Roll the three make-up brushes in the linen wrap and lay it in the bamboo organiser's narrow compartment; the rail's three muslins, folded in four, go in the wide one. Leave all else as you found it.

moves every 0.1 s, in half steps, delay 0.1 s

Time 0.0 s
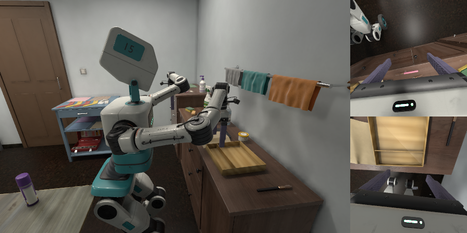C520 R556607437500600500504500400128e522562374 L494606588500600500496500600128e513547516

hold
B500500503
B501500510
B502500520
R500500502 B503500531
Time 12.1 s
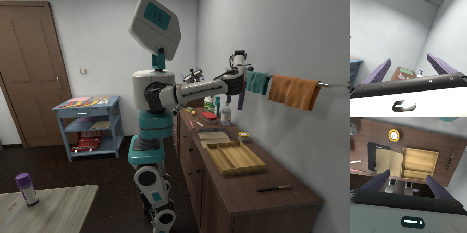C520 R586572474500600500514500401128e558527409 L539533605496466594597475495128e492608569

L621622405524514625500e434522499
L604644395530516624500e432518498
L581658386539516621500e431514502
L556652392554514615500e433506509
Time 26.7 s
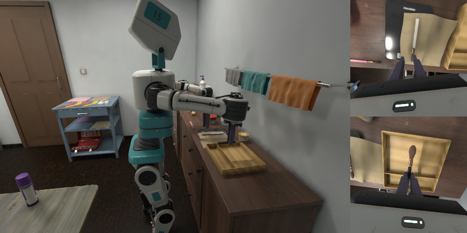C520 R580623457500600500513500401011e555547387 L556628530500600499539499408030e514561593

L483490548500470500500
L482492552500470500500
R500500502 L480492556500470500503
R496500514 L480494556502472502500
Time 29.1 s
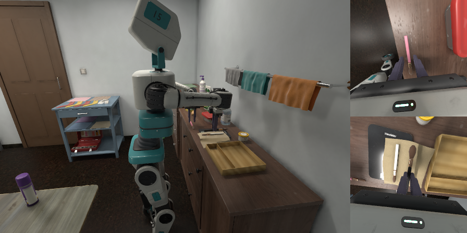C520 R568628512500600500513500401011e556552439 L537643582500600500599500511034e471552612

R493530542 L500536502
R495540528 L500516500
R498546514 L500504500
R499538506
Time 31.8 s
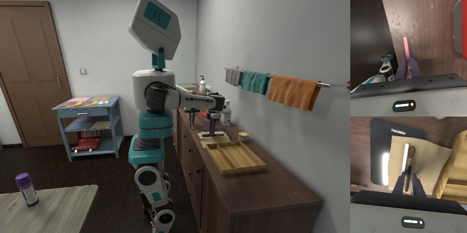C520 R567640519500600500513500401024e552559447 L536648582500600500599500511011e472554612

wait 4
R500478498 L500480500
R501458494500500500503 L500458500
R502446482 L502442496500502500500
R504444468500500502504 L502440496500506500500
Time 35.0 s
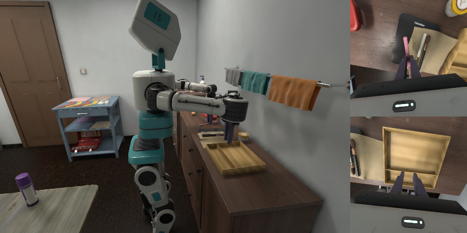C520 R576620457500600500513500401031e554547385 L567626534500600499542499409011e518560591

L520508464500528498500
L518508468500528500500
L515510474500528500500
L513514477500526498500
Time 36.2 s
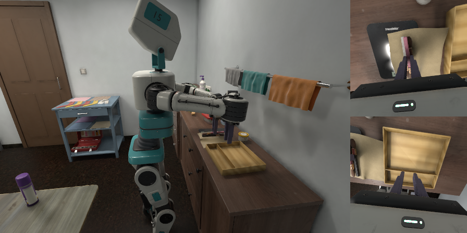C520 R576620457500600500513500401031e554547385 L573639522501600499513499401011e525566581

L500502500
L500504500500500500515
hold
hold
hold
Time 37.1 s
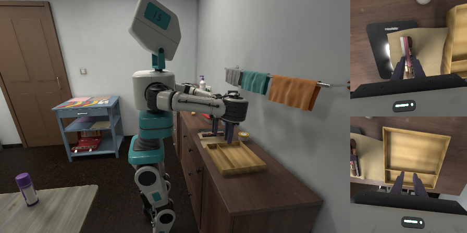C520 R576620457500600500513500401031e554547385 L573639522501600499513499401026e525566580

hold
hold
L500490502
L500478502
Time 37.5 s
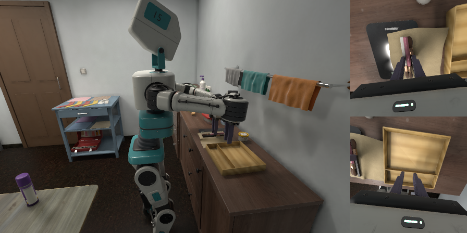C520 R576620457500600500513500401031e554547385 L573639522501600499513499401026e525566581

L500472504
L495472508
L492484519
L490496531
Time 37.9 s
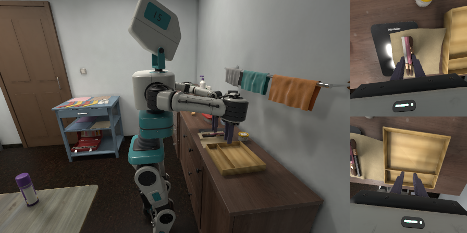C520 R576620457500600500513500401031e554547385 L572633524501600499513499401026e524564583

L490502535
L490502535
L490510531
L491518525e486496515
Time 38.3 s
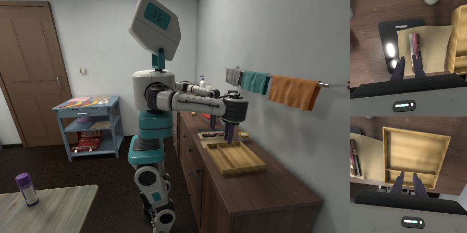C520 R576620457500600500513500401031e554547385 L570634531501600499513499401026e519563588

L494528517
L497532508
L498528504
L498518500
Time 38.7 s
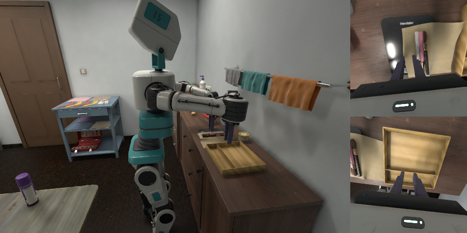C520 R576620457500600500513500401031e554547385 L569640534501600499513499401026e517564590

L500508500
hold
hold
hold
L500504500
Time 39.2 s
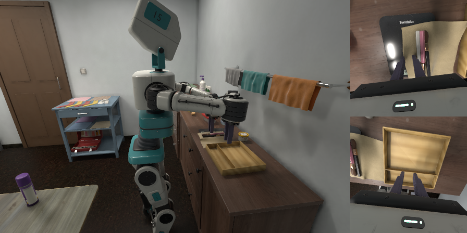C520 R576620457500600500513500401031e554547385 L569641534501600499513499401026e517565589

L500506498
hold
L500502500
L500504500
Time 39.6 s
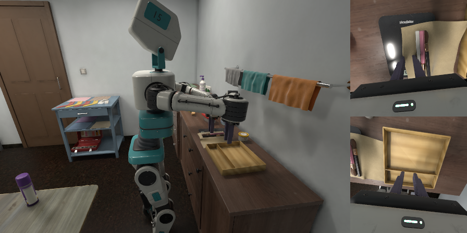C520 R576620457500600500513500401031e554547385 L569642534501600499513499401026e517565589

L500506500
L500506500
L500504500500500500474
L500504500
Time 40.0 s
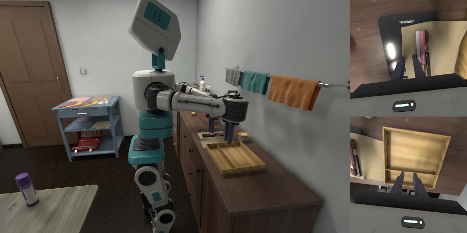C520 R576620457500600500513500401031e554547385 L569643534501600499513499401026e517566589

hold
hold
hold
L498506500
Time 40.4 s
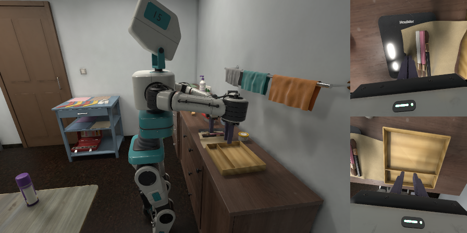C520 R576620457500600500513500401031e554547385 L569643534501600499513499401001e517566589

hold
L498504500
hold
hold
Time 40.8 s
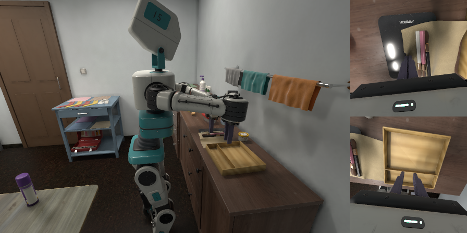C520 R576620457500600500513500401031e554547385 L569643534501600499513499401001e517566589

L498498500504500502500
L498490498506500503500
L500482496506500503500
L501478494508500503500
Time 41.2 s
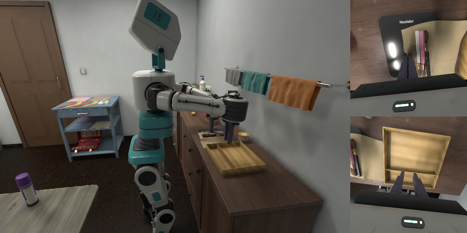C520 R576620457500600500513500401031e554547385 L569641534499600503513503401001e519565588

L503478490512500501500
L501480488516500502500
L502484486516500504500
L504486484516500504500
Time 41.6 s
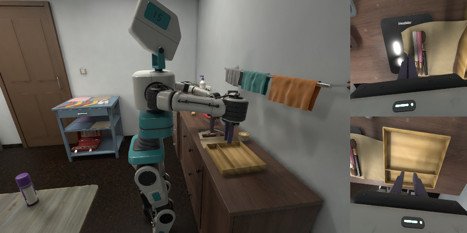C520 R576620457500600500513500401031e554547385 L569637531498599513513513402001e525563582

L502492482516500502500
L502494482516500500500
L504496482516500502500
L502498482516500502500
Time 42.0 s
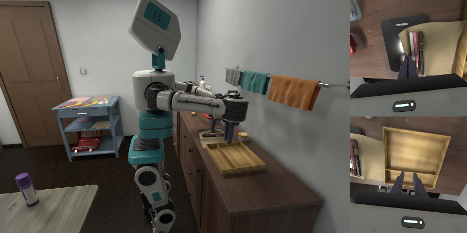C520 R576620457500600500513500401031e554547385 L570635527496597525513525404001e531562573

L502500480516502502500
L502500480516502502500e525488455
L502498484512500501500e522482462
L501498490508500501500e513486477
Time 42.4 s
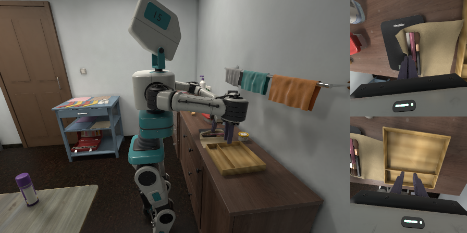C520 R576620457500600500513500401031e554547385 L570635523495593536512536408001e536560563

Le505492491
hold
hold
L500500498
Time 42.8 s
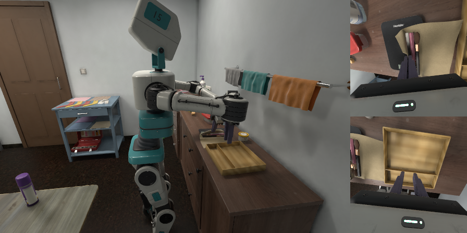C520 R576620457500600500513500401031e554547385 L570635523495593537511538408001e537559562

hold
L500500502
L499502510494500499500
L498502518488500499500
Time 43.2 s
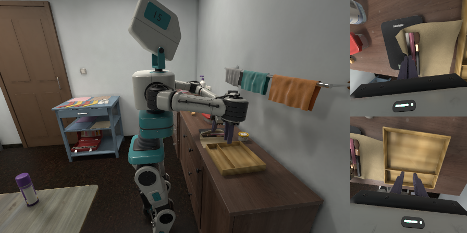C520 R576620457500600500513500401031e554547385 L570635524495593536511536407001e537559564

L497504526482498498500
L495506528478498498500
L495506528476500497500
L497508528476500497500
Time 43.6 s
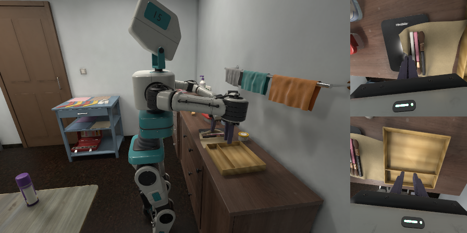C520 R576620457500600500513500401031e554547385 L569636530497598521512521403001e529560577

L497512526478500498500
L497518524478500498500
L497520524480500498500
L496522522484500498500
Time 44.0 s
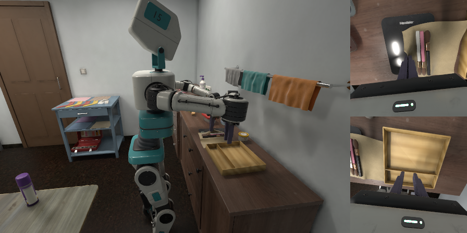C520 R576620457500600500513500401031e554547385 L569640535498600504513504401001e520561588

L498518516
L499514512498500500500
L499508506
hold
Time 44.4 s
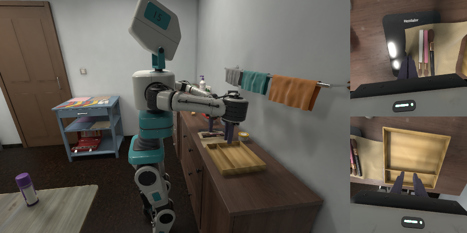C520 R576620457500600500513500401031e554547385 L568643538499600500513500401001e517562590

hold
L500500500500500500524
hold
hold
hold
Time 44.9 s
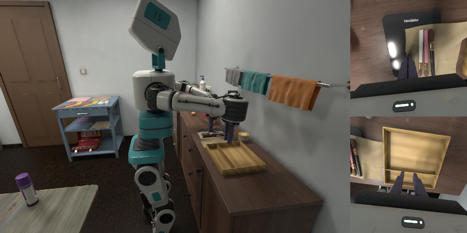C520 R576620457500600500513500401031e554547385 L568643538499600500513500401001e517562590

hold
hold
hold
hold
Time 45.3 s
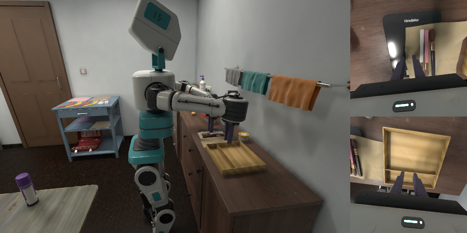C520 R576620457500600500513500401031e554547385 L568643538499600500513501401025e517562590

L502484498
L506470497
L515462492500502500500
L524462485500506500500
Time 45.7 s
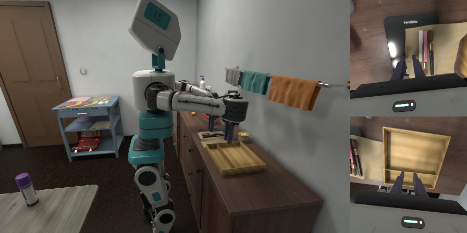C520 R576620457500600500513500401031e554547385 L569639537499600500513500401025e518560590

L535470478500508500500
L540484470500510500500
L542490466500510500500
L542494468500508500500
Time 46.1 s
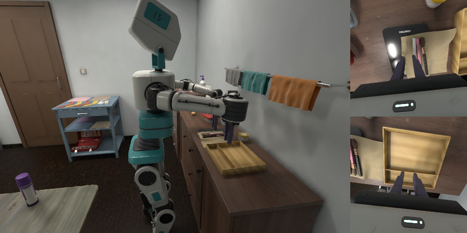C520 R576620457500600500513500401031e554547385 L577633532499600500506500400025e525559583

L531498475
L520500484500502498500
L511500493500502498500
hold
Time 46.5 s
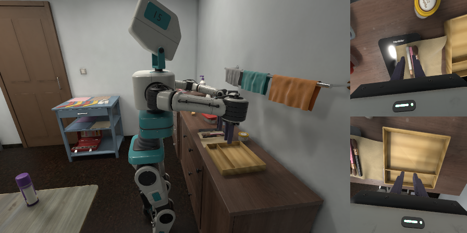C520 R576620457500600500513500401031e554547385 L583632527499600500503500400025e529559578

hold
hold
B500500505
B500500519
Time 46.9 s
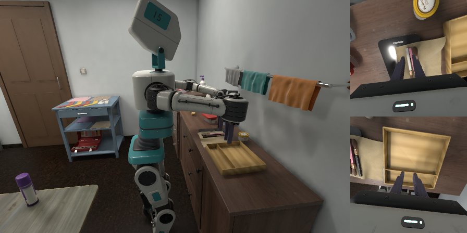C520 R576620457500600500513500401031e554547386 L583632527499600500503500400025e529559578

L500500502 B500500535
B500500543
R500500502 B500500537
B500500520
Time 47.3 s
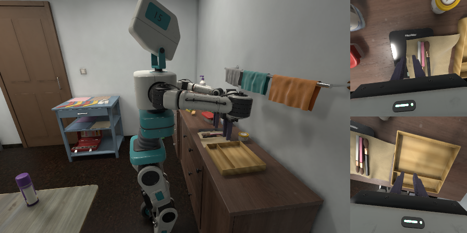C520 R577620471500600500524500403031e564547397 L576632541500600500514500401025e516559585

hold
R500500496
R500500498
L500500500
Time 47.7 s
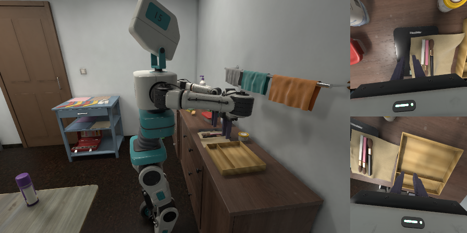C520 R577620471500600500525500403031e564547397 L576632542499600500515500401025e515559585

hold
hold
R488500515500502498497 L506500497
R475502529500504496500 L515500492
R465504540501506494500 L521502490
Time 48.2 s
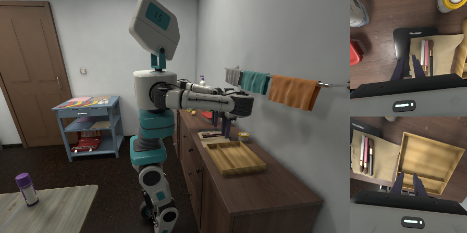C520 R575621474501600500524500403031e565547400 L577632541499600500515500401025e517559584

R460506548503506492500 L523504489500502500497
R460506554503506492500 L524504487500502498497
R462506554501506494496 L523506489500502498500
R466508557501508492500 L523510489
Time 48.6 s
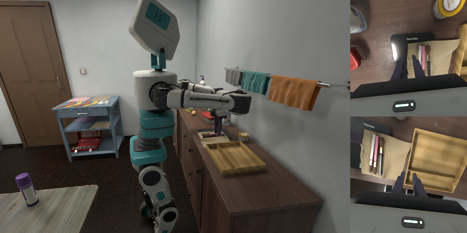C520 R566622486507600501519499402024e567548411 L582633538500600500514500401022e520559579

R468510557503508492500 L521512490
R471510559503506492500 L519516492
R475510562503506492500 L515522492
R477510564 L511526495
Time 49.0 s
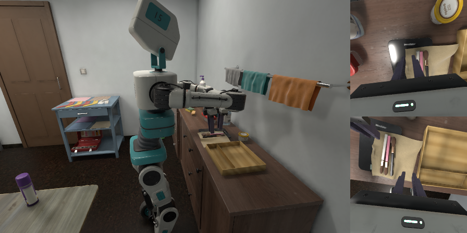C520 R560624499513599501513500401024e567550425 L587637536500600500514500401022e523561574

R481510564502500500497 L508526497
R483512564502500500497 L504520498
R485512565502500500497 L502512498
R485514565
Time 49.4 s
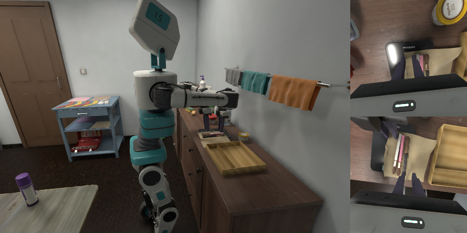C520 R556627514513599502513500401021e564552440 L588642536500600500514500401022e524563572

R485518563
R487522563504500498500
R489528559 L500500500
R492540549
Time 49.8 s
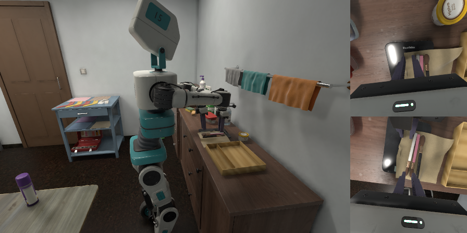C520 R553632527514599503512501401021e559555452 L588642536500600500514500401022e524563572

R496548540
R497542526
R498528514
R502514504
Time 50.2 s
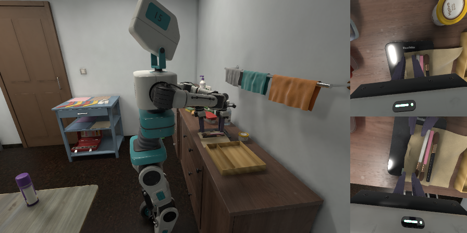C520 R552641534514599503513501401021e554560459 L588642536500600500514500401022e524563572

hold
hold
hold
R500502500 L500502500
R500508500 L500508500
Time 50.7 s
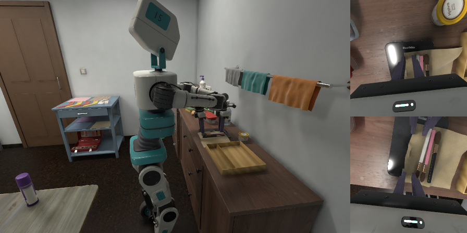C520 R552641534514599504513502401021e554560458 L588642536500600500514500401022e524563572

R500512498 L500510498500502500500
R502508500 L500508498
R502506500 L500506500
hold
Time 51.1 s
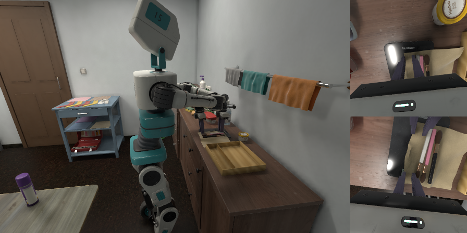C520 R552643534514599504513502401021e554561458 L588643535500600500513500401022e524564572

hold
hold
R500506500500500502490 L500506500500500500490
R500506500500500502490 L500504500500500500490
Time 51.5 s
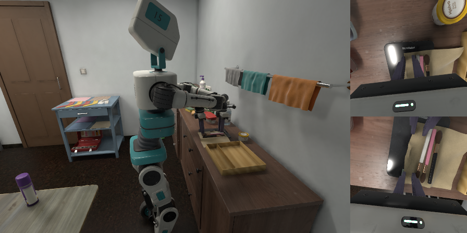C520 R552643534514599503513502401021e554561459 L588643535500600500513500401022e524564572

R500504500500500500490 L500504500500500500490
R500504500500500500494
R500504500500500500494 L500506502500500502491
R500504500500500500494 L498504502500500502494
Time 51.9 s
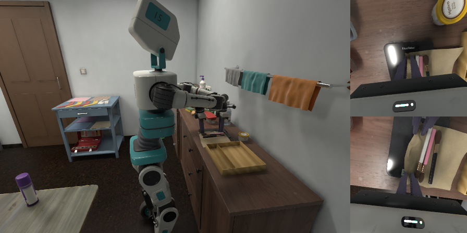C520 R552643534513599503513501401011e554561459 L588643535500600500513500401013e524564572

L498504502500500500494
L500506502500500500494
R500506500
hold
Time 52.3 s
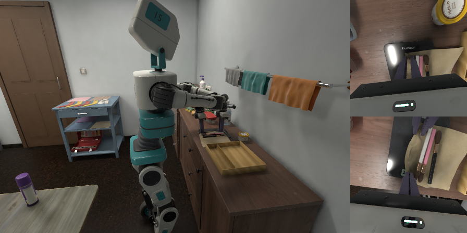C520 R552643533514599503513501401002e554561459 L588643535500600500513500401005e524564572

R500504500 L500504502
hold
hold
R500506500
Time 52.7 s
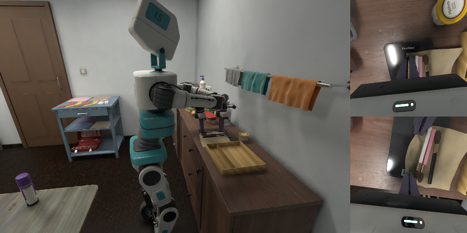C520 R552643533513599503513501401002e554561459 L588643535500600500513500401005e524564572

hold
hold
R500504500 L500506502
hold
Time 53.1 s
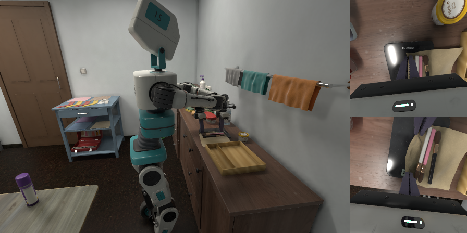C520 R552643533513599503513501401002e554561459 L588643535500600500513500401005e524564572

hold
R500506500
L498504502
hold
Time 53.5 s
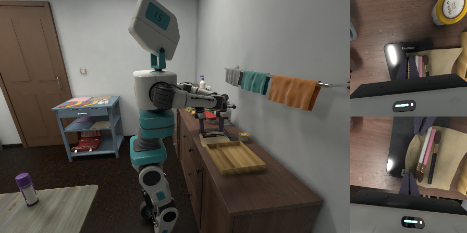C520 R552643533514599503513501401002e554561459 L588643535500600500513500401005e524564572

R500504500
hold
L500506502
hold
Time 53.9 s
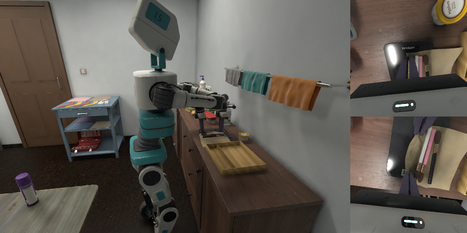C520 R552643533513599503513501401002e554561459 L588643535500600500513500401005e524564572

R500506500
L500504502
hold
hold
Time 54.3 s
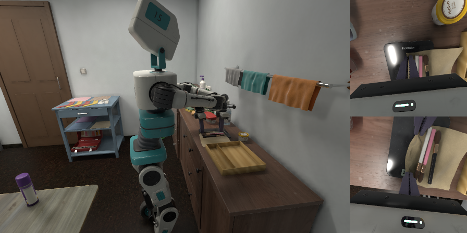C520 R552643533513599503513501401002e554561459 L588643535500600500513500401005e524564572

R500504500
hold
hold
R500506500
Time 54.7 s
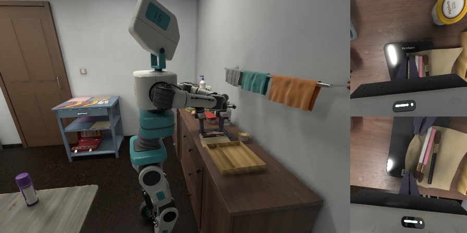C520 R552643533513599503513501401002e554561459 L588643535500600500513500401005e524564572

hold
L500506502
R500504500
hold
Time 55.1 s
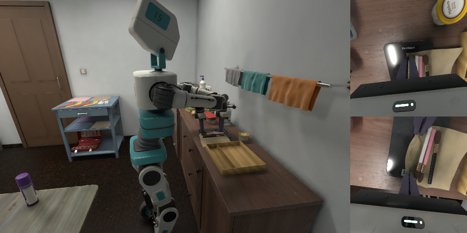C520 R552643533513599503513501401002e554561459 L588643535500600500513500401005e524564572

L500504502
R500506500
hold
hold
